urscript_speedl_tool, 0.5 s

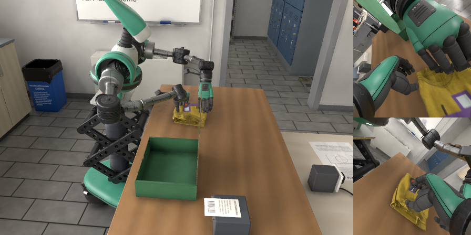R 14 704 1356, 2 95 30, 9 -30 95, 32, tips 15 24 124, 21 70 125, 4 70 125, -13 71 122, -27 73 109. L 136 704 1341, 2 99 13, 9 -13 99, 32, tips 15 -23 124, 21 -70 125, 4 -71 125, -13 -71 122, -28 -73 110. Base. Camera 1597, 0 49 87, 100 -1 0

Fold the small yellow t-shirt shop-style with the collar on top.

speedl(in_tool([-0.013, -0.023, -0.045, 0.12, -0.02, 0.04]), a=5) # right
rq_move(153) # right
set_thumb([0.000, -0.007, 0.000]) # right
set_index([0.000, 0.008, 0.000]) # right
set_middle([0.000, 0.008, 0.000]) # right
set_ring([0.000, 0.007, 0.000]) # right
set_little([0.000, 0.007, 0.000]) # right
speedl(in_tool([0.012, 0.061, -0.040, 0.16, -0.01, 0.03]), a=5) # left
rq_move(146) # left
set_thumb([0.000, 0.009, 0.000]) # left
set_index([0.000, -0.006, 0.000]) # left
set_middle([0.000, -0.008, 0.000]) # left
set_ring([0.000, -0.008, 0.000]) # left
set_little([0.000, -0.007, 0.000]) # left
set_base([0.000, 0.000, 0.000])
